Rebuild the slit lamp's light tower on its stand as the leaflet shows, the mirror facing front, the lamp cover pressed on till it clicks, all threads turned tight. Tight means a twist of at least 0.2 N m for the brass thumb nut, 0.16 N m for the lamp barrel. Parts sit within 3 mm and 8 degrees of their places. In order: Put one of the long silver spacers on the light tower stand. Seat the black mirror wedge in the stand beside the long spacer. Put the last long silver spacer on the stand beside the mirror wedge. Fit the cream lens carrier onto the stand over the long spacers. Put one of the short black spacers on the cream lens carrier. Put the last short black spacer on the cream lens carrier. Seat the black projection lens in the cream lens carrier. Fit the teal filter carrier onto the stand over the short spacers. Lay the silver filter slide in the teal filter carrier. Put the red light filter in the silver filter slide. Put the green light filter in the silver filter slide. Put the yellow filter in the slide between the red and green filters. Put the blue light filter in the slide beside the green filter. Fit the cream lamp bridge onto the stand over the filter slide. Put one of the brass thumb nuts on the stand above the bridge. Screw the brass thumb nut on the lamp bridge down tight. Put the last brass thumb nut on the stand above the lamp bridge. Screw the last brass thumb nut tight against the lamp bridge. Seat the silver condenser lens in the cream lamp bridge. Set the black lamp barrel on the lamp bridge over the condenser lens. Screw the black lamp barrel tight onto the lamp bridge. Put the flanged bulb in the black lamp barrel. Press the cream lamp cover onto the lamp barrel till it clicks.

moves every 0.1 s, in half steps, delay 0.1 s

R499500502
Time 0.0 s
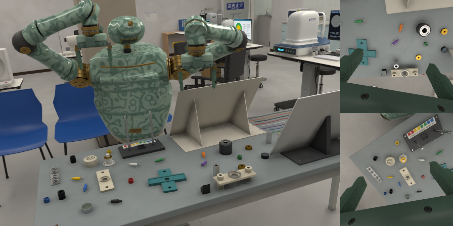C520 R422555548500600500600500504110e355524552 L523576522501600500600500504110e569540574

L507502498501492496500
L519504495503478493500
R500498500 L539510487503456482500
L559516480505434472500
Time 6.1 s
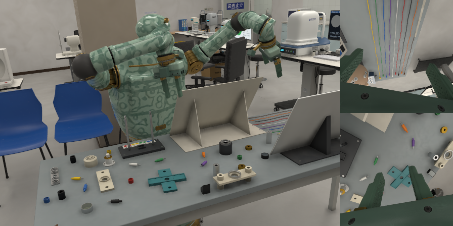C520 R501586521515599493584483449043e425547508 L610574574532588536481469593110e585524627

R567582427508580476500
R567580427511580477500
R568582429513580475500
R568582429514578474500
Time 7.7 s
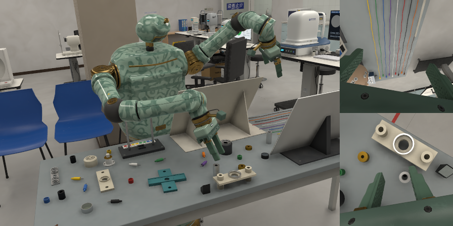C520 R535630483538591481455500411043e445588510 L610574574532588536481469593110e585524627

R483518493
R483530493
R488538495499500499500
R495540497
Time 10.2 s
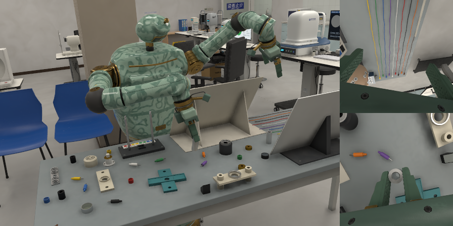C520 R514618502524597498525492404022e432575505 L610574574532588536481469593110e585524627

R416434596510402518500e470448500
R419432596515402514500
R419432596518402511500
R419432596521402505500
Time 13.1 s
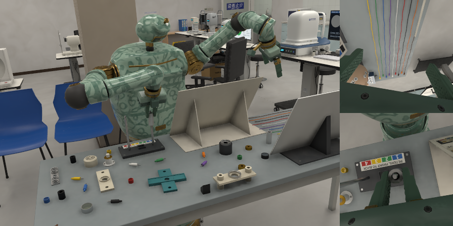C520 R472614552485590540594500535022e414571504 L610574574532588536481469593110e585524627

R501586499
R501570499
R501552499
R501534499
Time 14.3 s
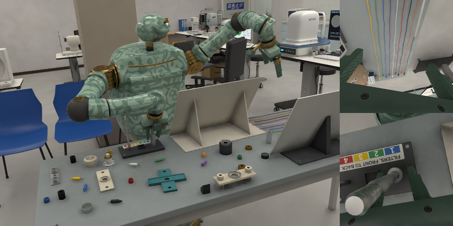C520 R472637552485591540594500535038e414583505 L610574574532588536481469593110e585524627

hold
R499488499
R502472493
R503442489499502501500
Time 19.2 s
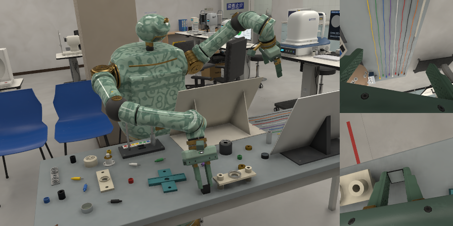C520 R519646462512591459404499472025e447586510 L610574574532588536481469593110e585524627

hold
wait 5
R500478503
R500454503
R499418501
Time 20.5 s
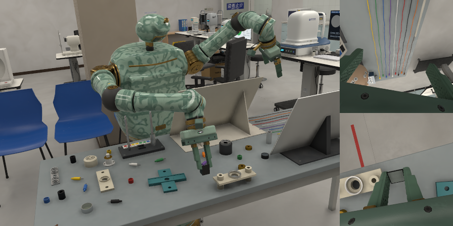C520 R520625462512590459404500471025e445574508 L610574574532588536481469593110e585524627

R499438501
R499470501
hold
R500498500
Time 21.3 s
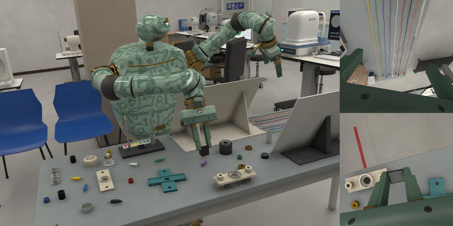C520 R520611462512591459404500471025e446566509 L610574574532588536481469593110e585524627

B492516482
B488523475
B485529468
B483535462
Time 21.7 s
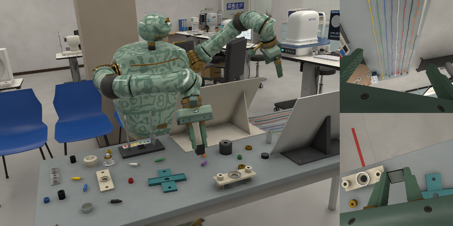C520 R515611465510591459403500476025e444566515 L611574573533588534486469594110e588524627

B481540458
B479544454
B477547450
B477549448
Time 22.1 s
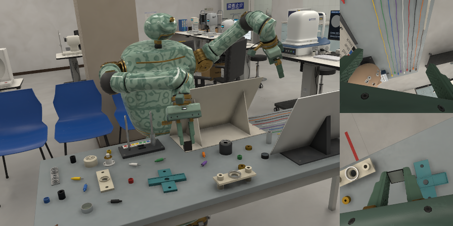C520 R505611474505591458401500488025e440566532 L614574570537588530497469595110e597524626

R499498502 B477549447
B477549448
B477547450
B478545452
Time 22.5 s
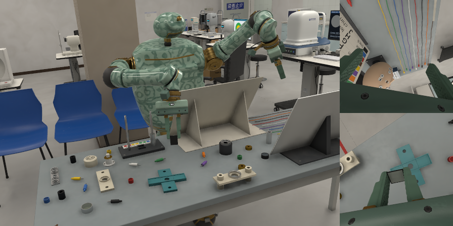C520 R494611487499591458400500503025e439566554 L616574566541588524511469594110e608524624

B480541457
B482536461
B485530467
B488525474
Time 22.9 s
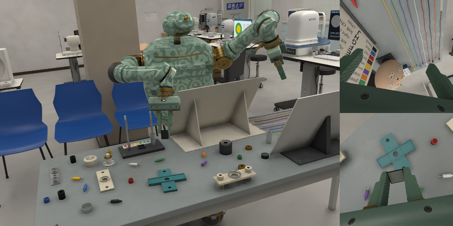C520 R487611500493591458401500515025e440566574 L617574562544588519523469592110e616524620

B491518481
B494511488
hold
hold
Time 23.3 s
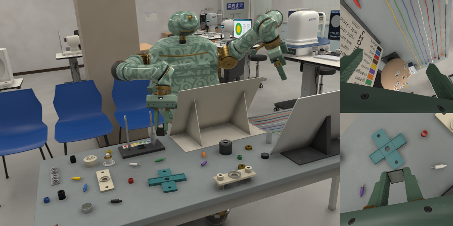C520 R484611506491591459402500521025e441566582 L618574560545588516529469591110e620524618

hold
hold
hold
hold
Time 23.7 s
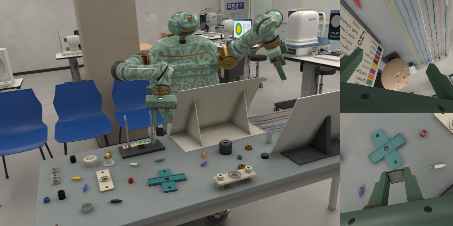C520 R483611506491591459402500522025e442566582 L618574560545588516529469590110e621524618

hold
E488495
E462483
E428468
E396453
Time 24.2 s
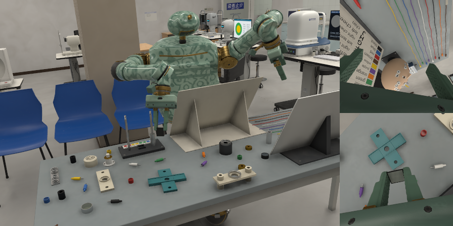C520 R483611506491591459402500522025e442566582 L618574560545588516529469591110e621524618

E376444
E373443
E389450
E420465
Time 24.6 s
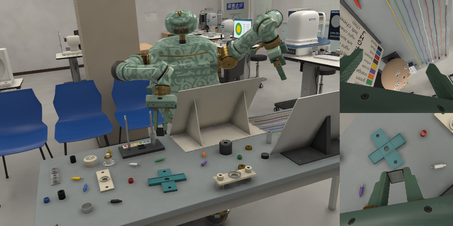C520 R483611506491591459402500522025e441566582 L618574560545588516529469591110e620524618

hold
hold
hold
hold
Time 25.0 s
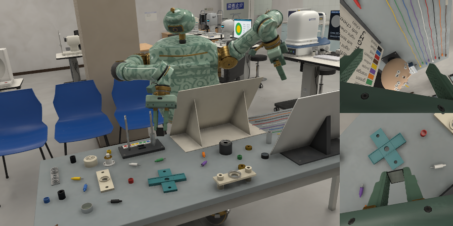C520 R483611506491591459402500522025e441566582 L618574560545588516529469591110e620524618

hold
hold
hold
R490498516500494500500 L495516498496496506460e513516496
R479500535502486499500 L488536493493492517460e530536492
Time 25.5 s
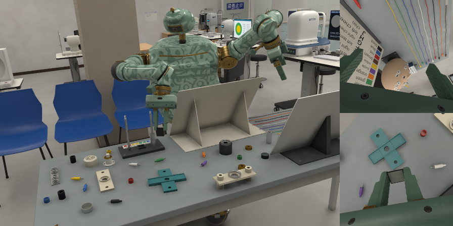C520 R483611506491591459402500521025e441566582 L617574560545588516529469591109e621524618

R460500564504476498500 L481568487488486530460e542556491
R446502586504468500500 L473592480484480541473e550570494
R436500602504462500500 L466610476484476550500
R435500605504458498500 L463614473486474553500
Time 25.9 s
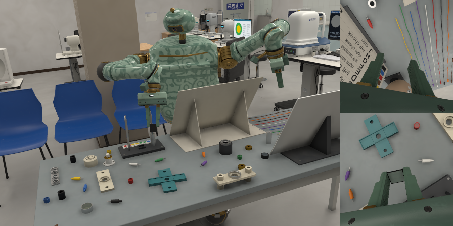C520 R474611520498591458400500503025e424566587 L613590556522597512523483596043e628534617

R439506600502460499500 L463614473487472555500
R444520591502466499500 L464612471488472554500
R455550573502472499500 L466608472490472554500
R467578556502478499500 L468600475493476550500
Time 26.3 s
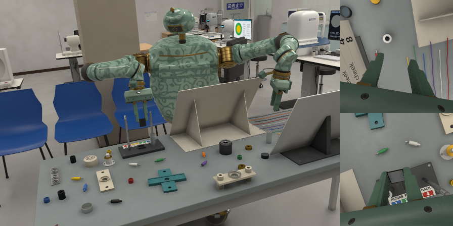C520 R462613539510591459403500477025e402569602 L605613551483598505508497600043e637551617

R478602537500486500500 L475576481495480540500
R484606523499492498500 L485548487497488526500
R493584512499496498500 L493522495498494514500
R495576509
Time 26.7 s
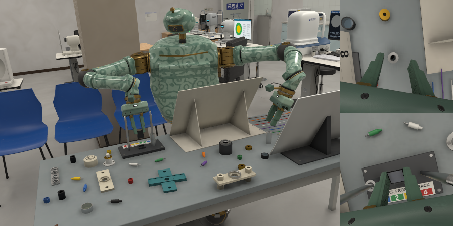C520 R458632547515590460405501468025e393578611 L601627547459591499496500600043e640563617

R502532499
hold
hold
hold
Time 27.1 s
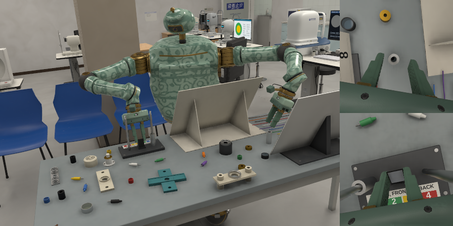C520 R458638546514591460405500467025e394582611 L601628547458591499496500600043e640564617

hold
R500498500
R501498502
R503500505500498500500
R505504506
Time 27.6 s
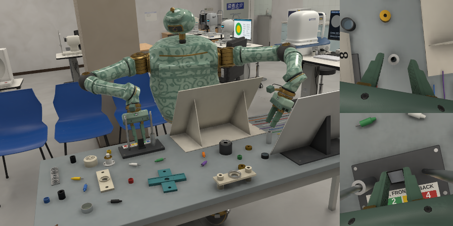C520 R458638546514591460405500467025e394582611 L601628547458591499496500600043e640564617

R503506505
R501508502
R500512500
R501516502
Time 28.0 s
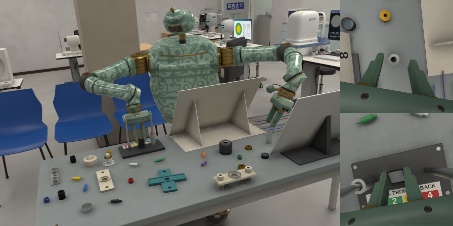C520 R459640547514591460406500467025e394583611 L601628547458591499496500600043e640564617

R501522502
R502522499
R500510500
hold
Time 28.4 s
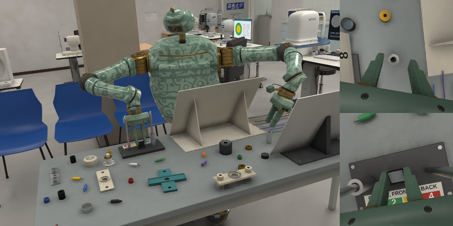C520 R459642547514590459406500467025e394584611 L601628547458591498496500600043e640564617

L499500498
hold
R500510500502500499515 L499510498
L499528498
L498542496
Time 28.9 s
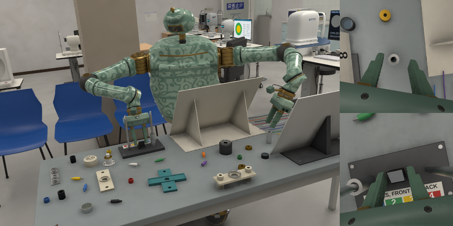C520 R459643547514591460406500467040e394584611 L601629547458591498496500600043e640564617

R500498500500500500500 L499544498498500501500
R498488505 L500538500
R498474510 L501526502
R496450511 L501514502499500498460
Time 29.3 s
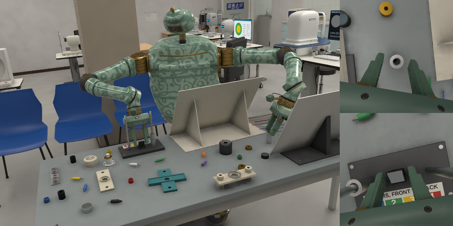C520 R459642547514591460406500467040e394584611 L601638546457590498496500600043e639568616

R497422508 L501506502499500498460
R498418505 L501502502500500500462
R499436503 L500500500
R500462500
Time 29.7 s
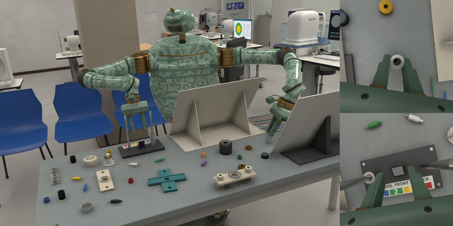C520 R458628549514591460406500467040e392578612 L601639547458591498496500600021e639569615

R501484502
R500494500
hold
hold
L500482500
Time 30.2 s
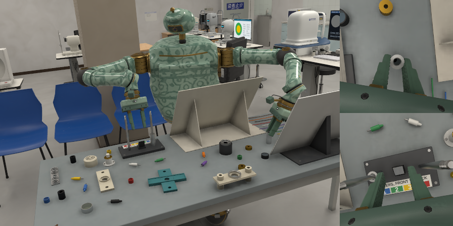C520 R458624549514591460406500467040e392576612 L601639547458591498496500600021e639569615

L498460501496504500500
L491424500487518495500e505468511
Re500492500 L482398500476536492500e505458515
L472382498465554488500e504454518
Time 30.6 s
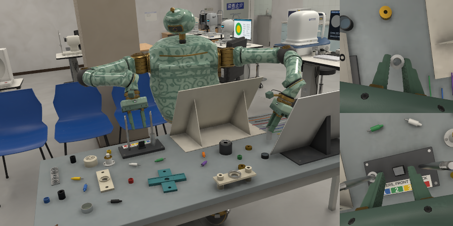C520 R458624549514591460406500467040e392576612 L600632546459591497501504600021e640566617

L468380498459566484500
L464380495455574480500
L462382494453580476500
L461388497454582473500
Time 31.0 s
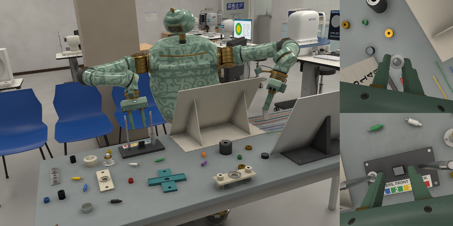C520 R458624549514591460406500467040e392575612 L594607545466593487545528585021e640557619

L461390497456584468500
L460392495457582465500
L462394494460582464500
L462396494464580462500
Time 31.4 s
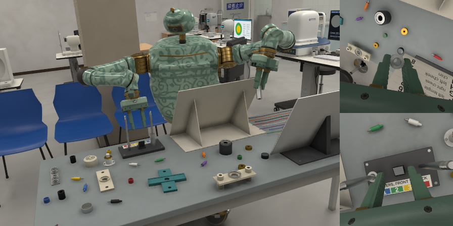C520 R458624549514591460406500467040e392575612 L586584544475593474589532532021e637550618

L464402495467574463500
L472424498475556470500
L484450499483536479500
L491476500492518488500
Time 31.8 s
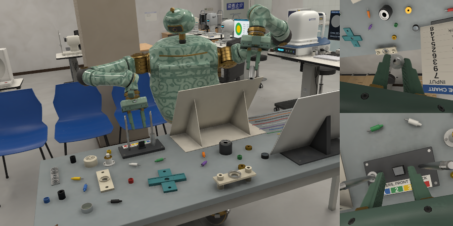C520 R458624549514591460406500467040e392575612 L579564543483592464597509477021e631542614

hold
hold
hold
R501486502
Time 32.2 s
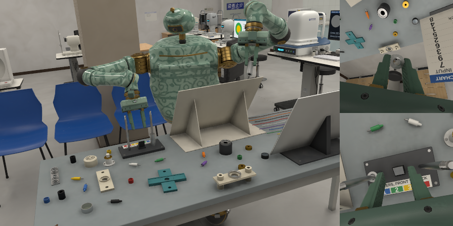C520 R458624549514591460406500467040e392575612 L577561543485591462595503469021e629541613

R501468502
R501440502
R501420502
R501408502
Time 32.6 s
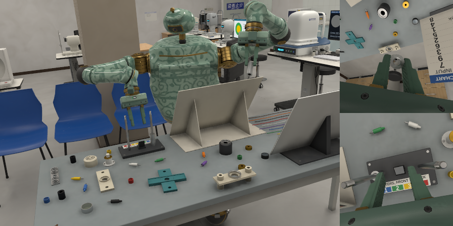C520 R458618549514591460406500467040e392573612 L578561543485591462595503470021e629541613

R498410501
R498432501
R501456502
R501478502
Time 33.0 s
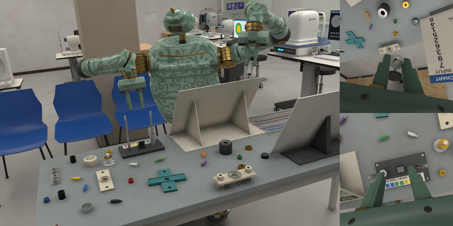C520 R458601549514591460406500467040e393566611 L578561543485591462595503470021e629541613

R500492500
hold
hold
hold
B500497502
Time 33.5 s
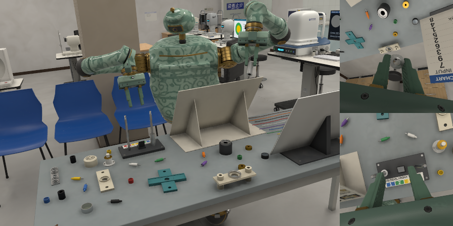C520 R458598549514591460406500467040e394564611 L578561543485591462595503470021e629541613

B501490505
L498498501 B501482509
B502475513
B503468517
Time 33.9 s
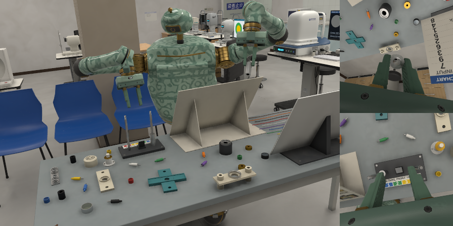C520 R455598547515591461406500465040e389564607 L574562544486591462596503472021e624541615

B504462521
B504456524
B504450527
B505444530
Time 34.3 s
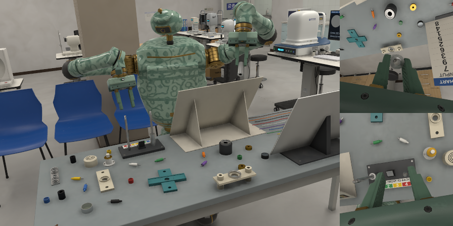C520 R448598542517591462409500460040e380564600 L568562546488591461597504477021e615541619

B506440532
B507437533
B507433535
B507431537
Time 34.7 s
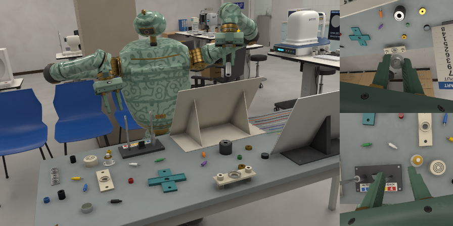C520 R436598533521591463413500451040e364564585 L555562548491591460599503487021e596541626

B507430538
B507430537
B507430537
B507432536
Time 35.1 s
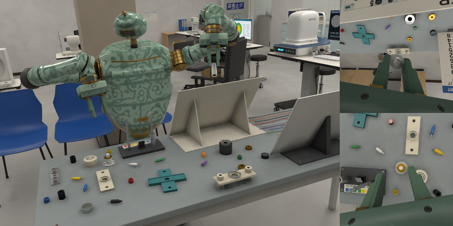C520 R424598522525591466419500442040e347564566 L540561549496591459600503497021e573541631

B507434535
B507437534
B506439533
B505444530
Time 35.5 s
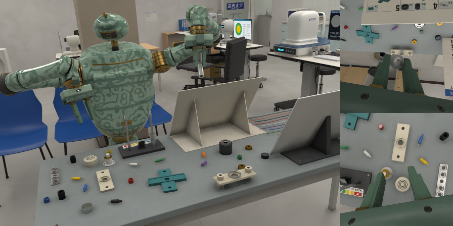C520 R414598510528591469425500434040e332564546 L527561549500591459600503508021e551541634

B505449527
B505455524
B504461521
B502468517
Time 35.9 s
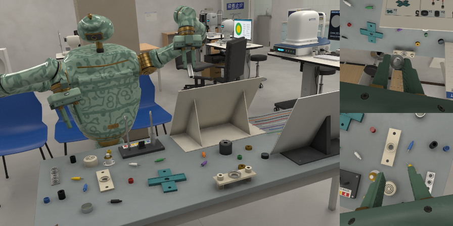C520 R407598500530591471430500428040e323564529 L517561548503591459599503515021e534541634

B502475513
B501482509
B501489506
hold
